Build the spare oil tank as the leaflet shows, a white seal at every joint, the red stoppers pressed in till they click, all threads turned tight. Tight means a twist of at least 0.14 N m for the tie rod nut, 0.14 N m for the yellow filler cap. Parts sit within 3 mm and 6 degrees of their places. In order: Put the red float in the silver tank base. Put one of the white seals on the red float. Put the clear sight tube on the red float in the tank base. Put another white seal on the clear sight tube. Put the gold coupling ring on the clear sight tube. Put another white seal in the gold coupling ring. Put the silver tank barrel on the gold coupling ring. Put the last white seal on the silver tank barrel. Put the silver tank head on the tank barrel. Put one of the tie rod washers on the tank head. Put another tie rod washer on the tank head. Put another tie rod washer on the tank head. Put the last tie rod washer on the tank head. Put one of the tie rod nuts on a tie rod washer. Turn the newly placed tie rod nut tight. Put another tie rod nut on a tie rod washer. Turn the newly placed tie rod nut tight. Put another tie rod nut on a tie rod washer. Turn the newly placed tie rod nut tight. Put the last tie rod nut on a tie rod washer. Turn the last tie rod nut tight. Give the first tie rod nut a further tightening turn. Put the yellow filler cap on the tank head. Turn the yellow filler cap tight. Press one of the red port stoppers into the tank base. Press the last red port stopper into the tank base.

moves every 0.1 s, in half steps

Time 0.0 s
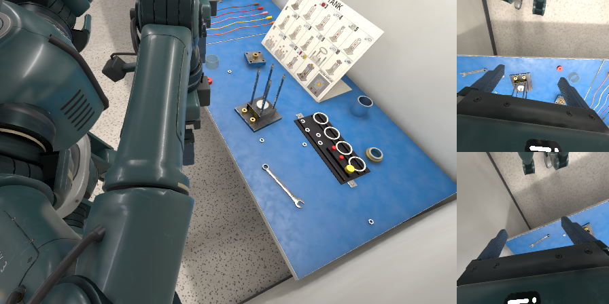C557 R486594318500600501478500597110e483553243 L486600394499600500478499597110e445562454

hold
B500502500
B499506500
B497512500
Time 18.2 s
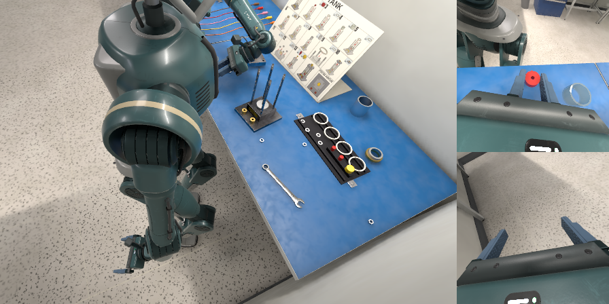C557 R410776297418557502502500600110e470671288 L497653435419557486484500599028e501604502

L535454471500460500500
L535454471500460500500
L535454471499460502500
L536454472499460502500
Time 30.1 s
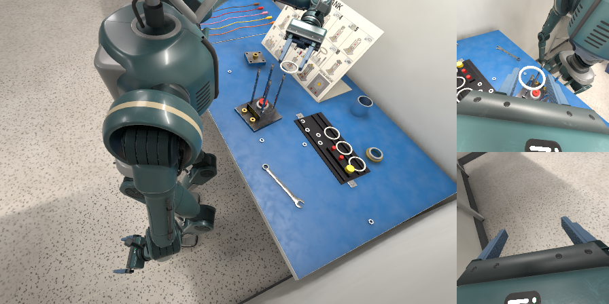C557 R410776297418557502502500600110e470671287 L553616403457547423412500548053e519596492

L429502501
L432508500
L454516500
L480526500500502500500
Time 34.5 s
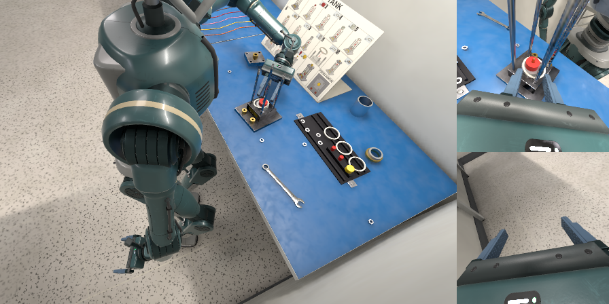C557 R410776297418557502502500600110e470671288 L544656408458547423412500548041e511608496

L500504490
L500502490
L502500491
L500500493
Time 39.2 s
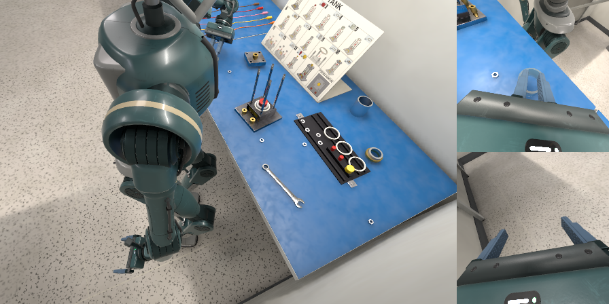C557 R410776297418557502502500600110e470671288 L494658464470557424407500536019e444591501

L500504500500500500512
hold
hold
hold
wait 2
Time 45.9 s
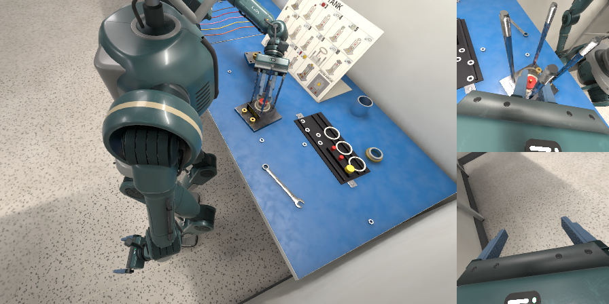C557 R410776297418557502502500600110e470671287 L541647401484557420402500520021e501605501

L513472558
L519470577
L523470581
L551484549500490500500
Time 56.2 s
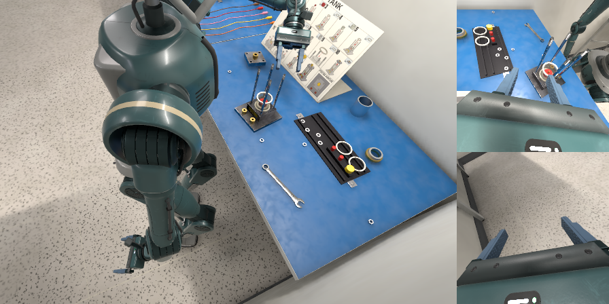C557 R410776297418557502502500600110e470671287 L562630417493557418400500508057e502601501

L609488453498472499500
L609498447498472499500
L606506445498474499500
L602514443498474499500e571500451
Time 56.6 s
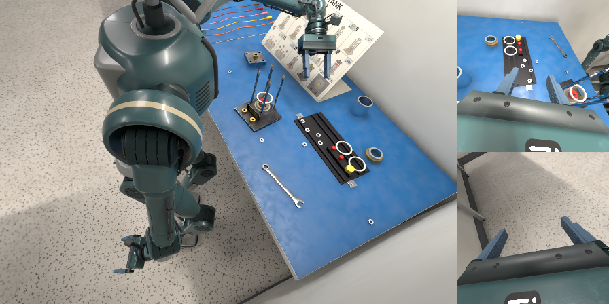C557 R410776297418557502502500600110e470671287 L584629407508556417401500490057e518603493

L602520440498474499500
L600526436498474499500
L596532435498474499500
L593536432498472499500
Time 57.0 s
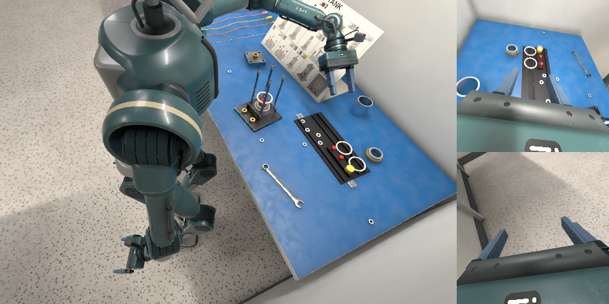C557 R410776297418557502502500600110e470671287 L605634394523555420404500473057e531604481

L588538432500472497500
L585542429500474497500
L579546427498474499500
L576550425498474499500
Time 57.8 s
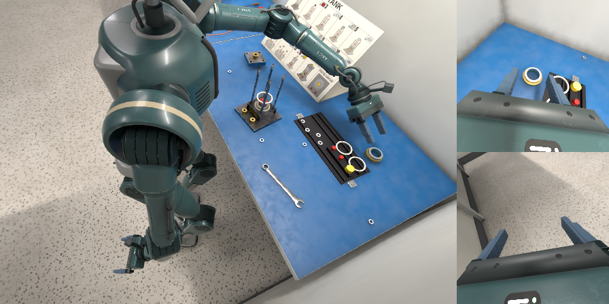C557 R410776297418557502502500600110e470671287 L633652366549554431419500442057e549608448

L505520474
hold
hold
hold
hold
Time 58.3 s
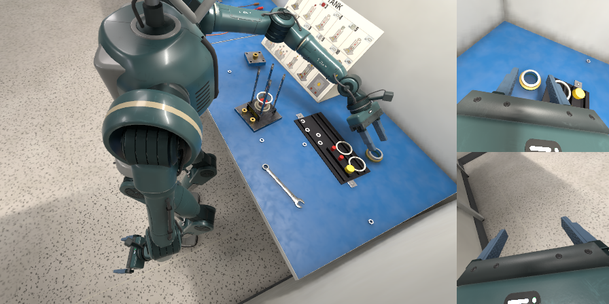C557 R410776297418557502502500600110e470671287 L634656361553553434422500438057e549608444

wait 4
L498502499
hold
hold
L501500498
hold
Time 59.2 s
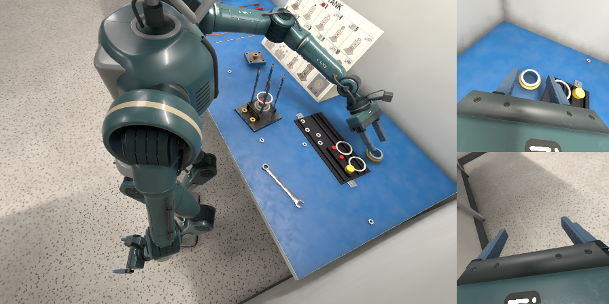C557 R410776297418557502502500600110e470671287 L634656361553553434422500438057e549608444

L501504498
L510516490
L517532481
L513536483
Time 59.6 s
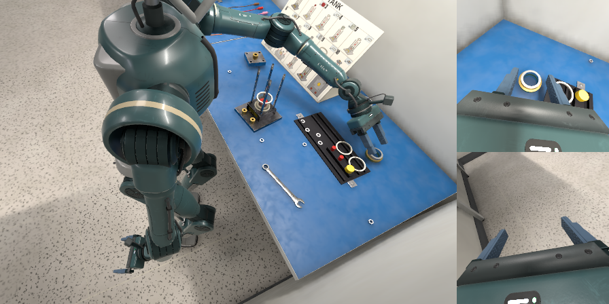C557 R410776297418557502502500600110e470671287 L636659359552553434422500438057e550612440

L506530492
L503516500
hold
hold
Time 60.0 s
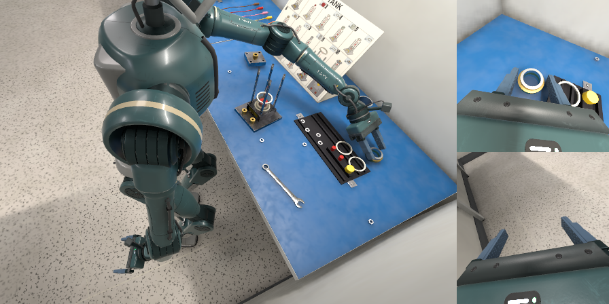C557 R410776297418557502502500600110e470671287 L637664358552553434422500438057e549615437

L500500500501498498480
hold
L500498500500500500500
L499500502
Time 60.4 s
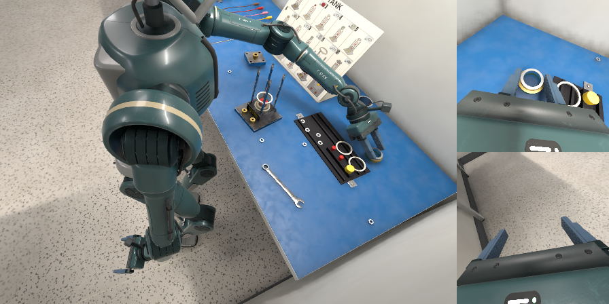C557 R410776297418557502502500600110e470671287 L637663358553553434422500437045e549615437

hold
L500500500500500500492
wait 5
L501498498
hold
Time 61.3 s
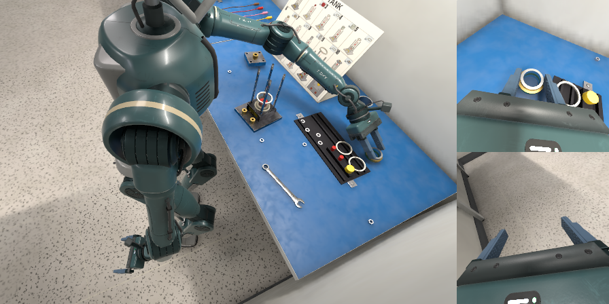C557 R410776297418557502502500600110e470671287 L637663358553553434422500437045e549615437

hold
hold
L494478505498502499500
L481458511498506499500
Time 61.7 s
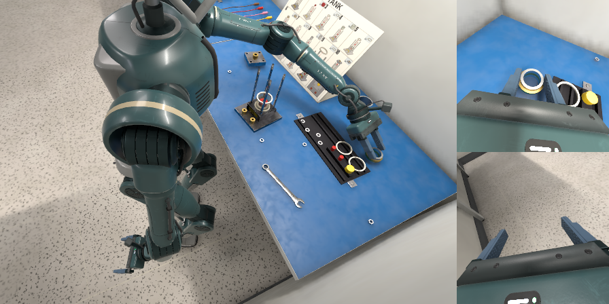C557 R410776297418557502502500600110e470671287 L637662358553553434422500438045e549614438

L455442526500516500500
L431440537502524501500e486458590
L418438548500528500500
L412440548499528502500
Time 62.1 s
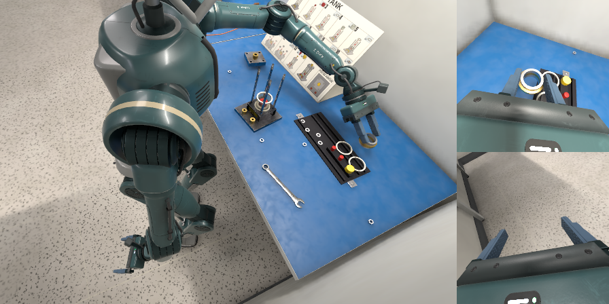C557 R410776297418557502502500600110e470671287 L624650365543553427414501449045e547606455

L412440548499528502500
L412440548500530500500
L408440550500530500500
L408442550499530502500
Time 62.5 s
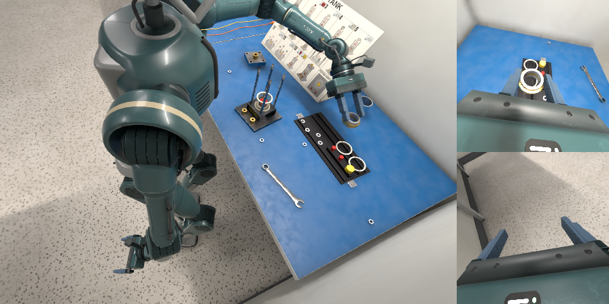C557 R410776297418557502502500600110e470671287 L609639374530553421406501465045e538603472

L410442552499530502500
L410444552500530500500
L410444552500530500500
L408444553500530500500e449484549
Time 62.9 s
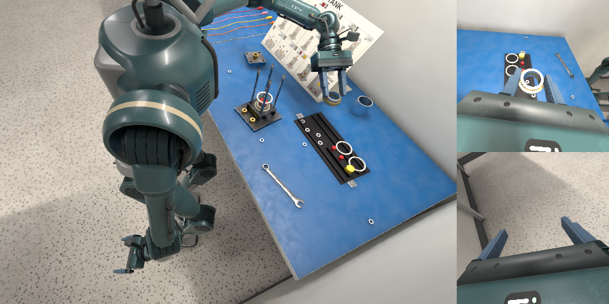C557 R410776297418557502502500600110e470671287 L588626386511553416401501488045e528601485

L407444555500530500500e450482545
L407444555500528500500e448484541
L404450555499528502500e448490538
L408456553499528502500e449492534
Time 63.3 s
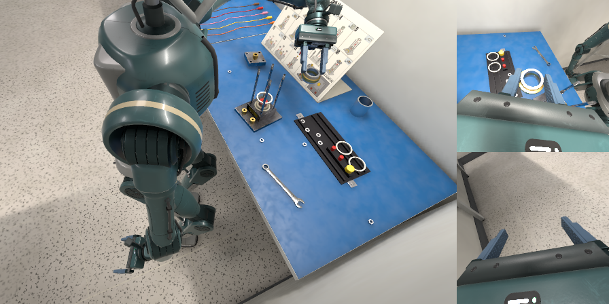C557 R410776297418557502502500600110e470671288 L568614398494553415400501507045e517598494

L425470545499524502500
L443484534500520500500
L470494520
L490498507
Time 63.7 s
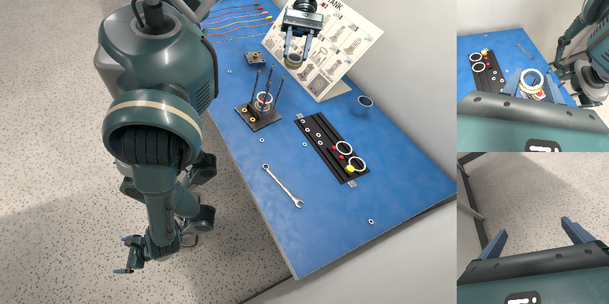C557 R410776297418557502502500600110e470671288 L556610405483553417402501520045e510598498

hold
hold
hold
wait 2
L472502491
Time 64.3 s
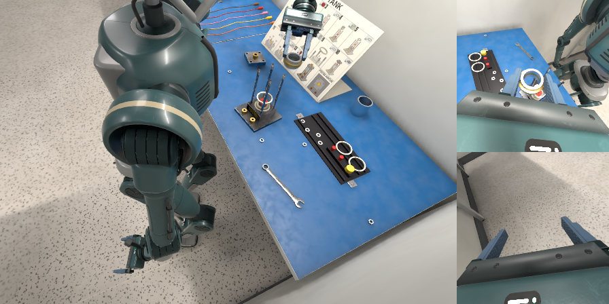C557 R410776297418557502502500600110e470671288 L556610405483553417402500520045e510598498

L442504483
L427506479
L435512480499500502500
L460522487
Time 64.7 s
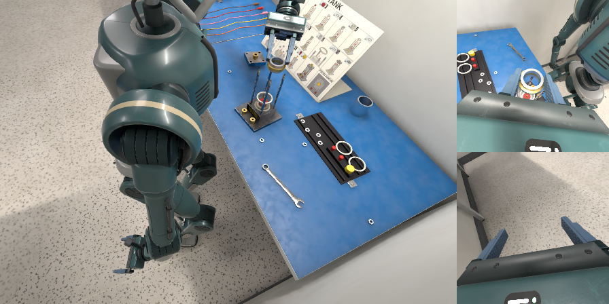C557 R410776297418557502502500600110e470671288 L542613401483553417402500520045e503598501

L485532496
L497552500
L500574500
L500590500
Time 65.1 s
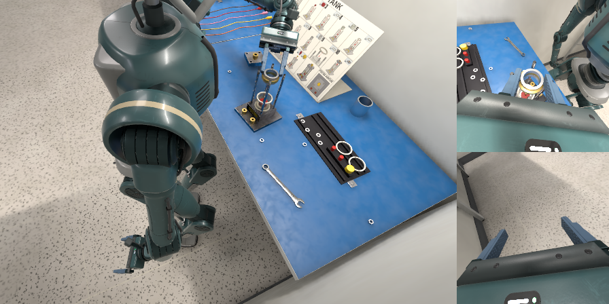C557 R410776297418557502502500600110e470671288 L542625400483553417402500520045e501601502

L501594498e501514498
L501576498e500510500
L500548500501500498500
L500522500
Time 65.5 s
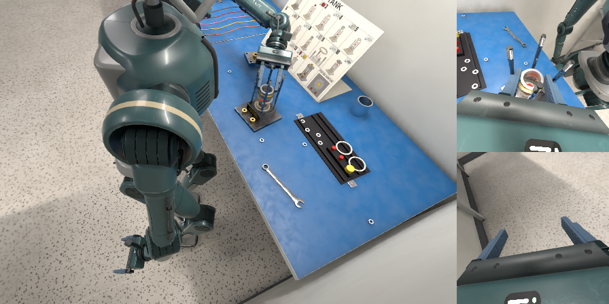C557 R410776297418557502502500600110e470671287 L541639400483553417402500521045e501604502

L502508501
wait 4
L500498500
hold
hold
hold
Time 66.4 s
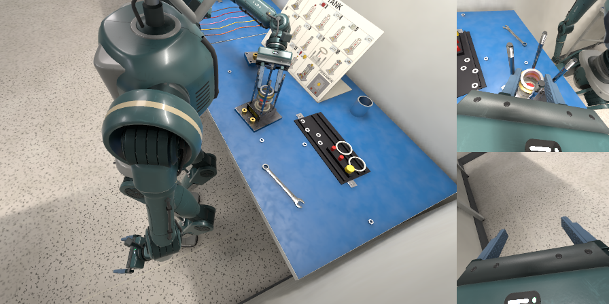C557 R410776297418557502502500600110e470671288 L542639400483553417402500521045e501604501

L499506502
L497512500
L497514500
L500512500
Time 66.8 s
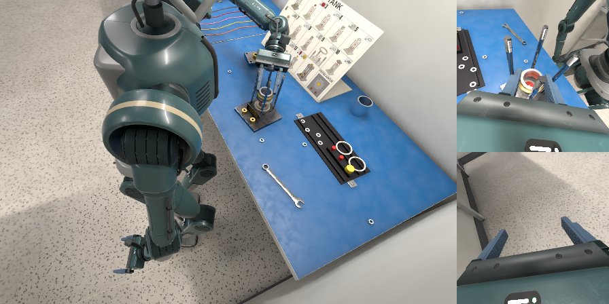C557 R410776297418557502502500600110e470671288 L541641400483553417402500521045e501604502

L500512500
L500512500
L500508500
hold
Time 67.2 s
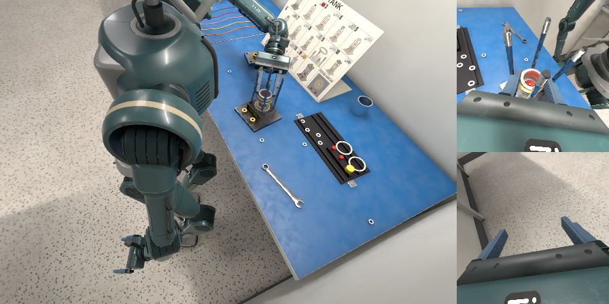C557 R410776297418557502502500600110e470671288 L541643400483553417402500521045e501605501

hold
L500500500502500501510
L500500500502500501505
hold
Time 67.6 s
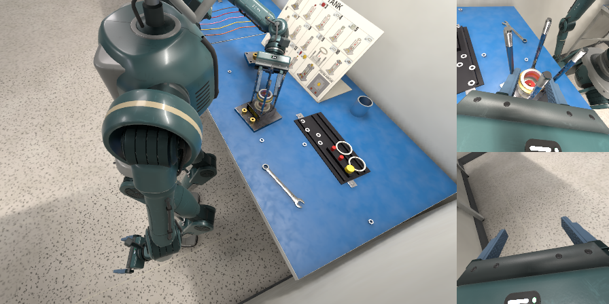C557 R410776297418557502502500600110e470671288 L541643400482553417402500521050e501605501

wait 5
L499502502
hold
hold
L500488507
L501474518
L507466543
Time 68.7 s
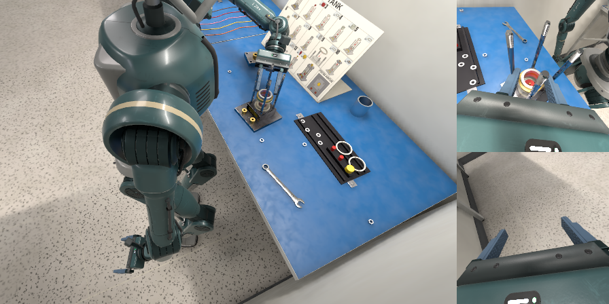C557 R410776297418557502502500600110e470671288 L542642401482553417402500520050e500604502

L514468567
L522466586498498499500
L535470585498496499470
L565490550500490500500
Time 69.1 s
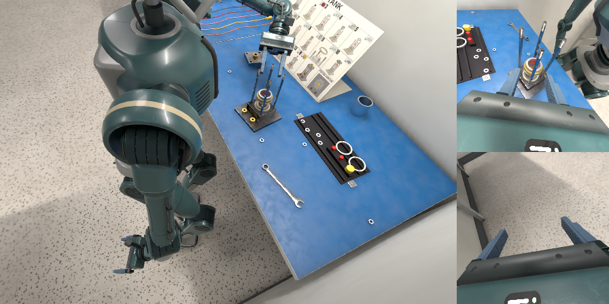C557 R410776297418557502502500600110e470671288 L546634418484553417402500519050e492601504

L594512507502484501500
L608528475503478500500
L606532461503476500500e573514471
L599534450503476500500e575514465
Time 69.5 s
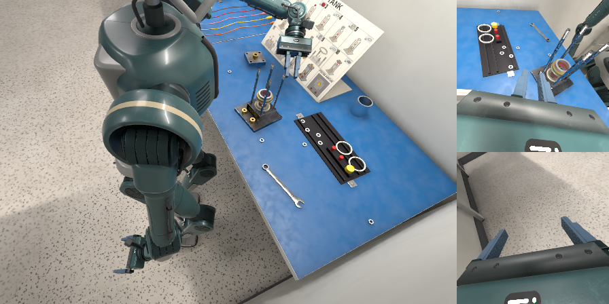C557 R410776297418557502502500600110e470671288 L564638417493554416400500508020e505605500

L595534442503476500500e573514461
L589536434503476500500e567516459
L585536429503476500500e565514455
L580536423503476500500e569512447
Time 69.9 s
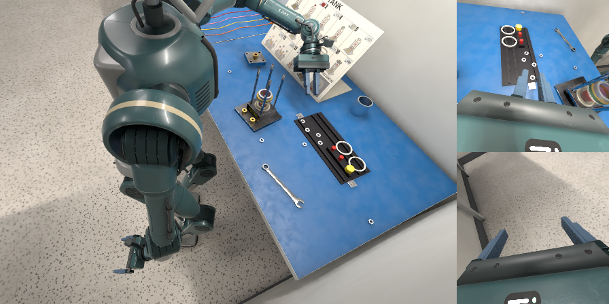C557 R410776297418557502502500600110e470671288 L583645405507555417400499491020e519608491

L575536419501476498500e567508443
L569534414501476498500e561508441
L563534412501476498500e560504435
L557532410503476500500e559496430
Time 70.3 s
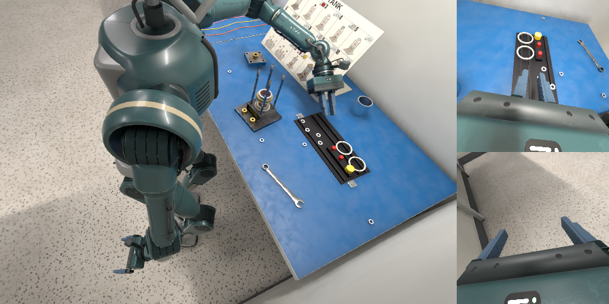C557 R410776297418557502502500600110e470671287 L599653386522556420404499473020e532609479

L553532412503478500500
L539524427501482498500
L525516448501486498500
L512508471
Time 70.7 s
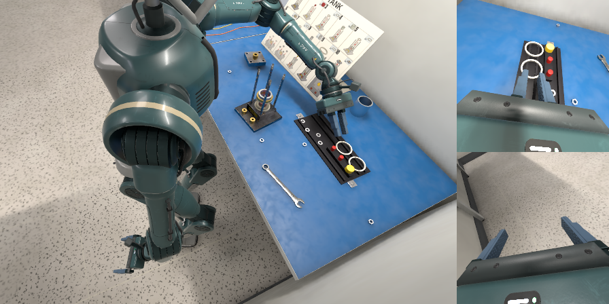C557 R410776297418557502502500600110e470671287 L608659371532558425408500461020e541608466

hold
hold
hold
hold
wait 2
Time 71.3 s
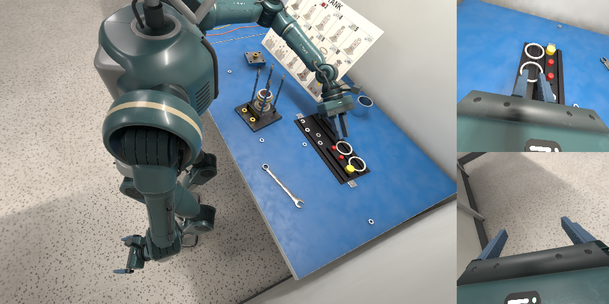C557 R410776297418557502502500600110e470671287 L608659370533558425408500460020e542607465

L507504485
L513510470
L515518464
L515520471
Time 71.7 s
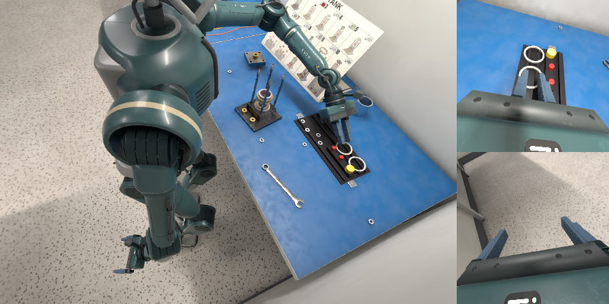C557 R410776297418557502502500600110e470671287 L610661366532558425408500460020e544609460

L508520483
L502518494
hold
L502504501498500499512
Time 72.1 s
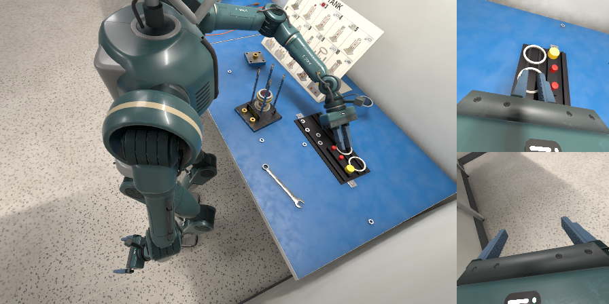C557 R410776297418557502502500600110e470671287 L612664363532558425408500460020e545612457

hold
hold
L498500499
hold
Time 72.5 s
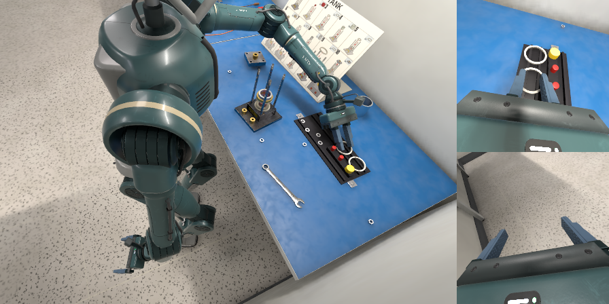C557 R410776297418557502502500600110e470671287 L612664363533557425408500460029e545612457

hold
hold
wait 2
L495482504
L487460510500504500500
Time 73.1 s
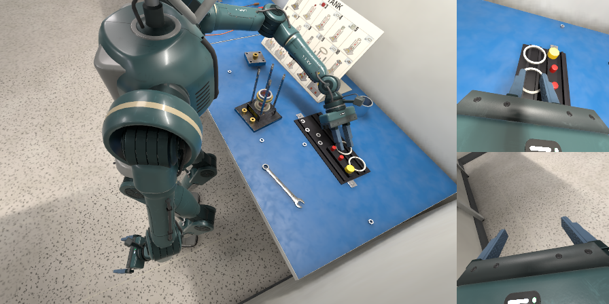C557 R410776297418557502502500600110e470671287 L611664363532557425408500460030e545611458

L468444526500512500500
L449438537502518501500
L439432544502520501500
L435428545500522500500
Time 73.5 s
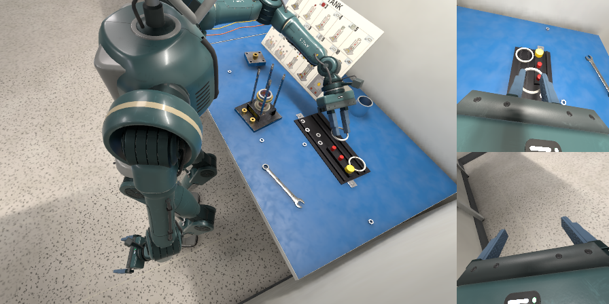C557 R410776297418557502502500600110e470671287 L602651370525558422405500470030e540605468

L433428547500524500500
L435430548500524500500
L434430550499524502500
L432432549499524502500e459476547
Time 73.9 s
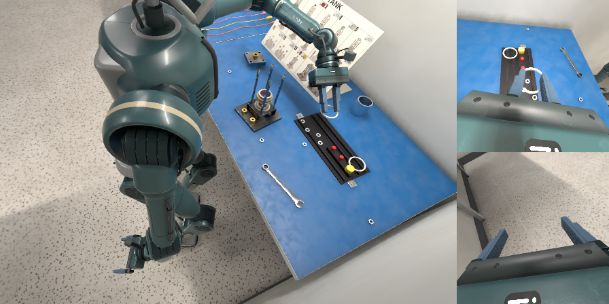C557 R410776297418557502502500600110e470671287 L589636380512557419401500486030e532601480

L431432550500524500500
L428434551500524500500
L426442554499524502500
L425446558499524502500
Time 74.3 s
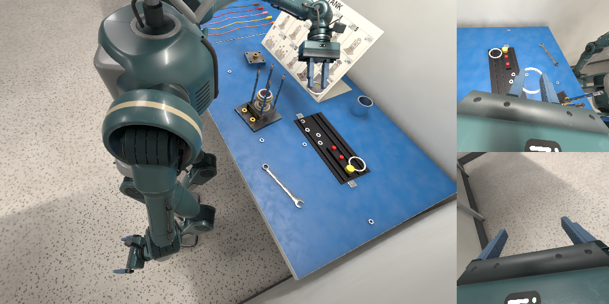C557 R410776297418557502502500600110e470671288 L576624390500557418400501500030e523597489

L424458560500524500500
L422468559500522500500
L435482548502518501500
L455490536500514503500
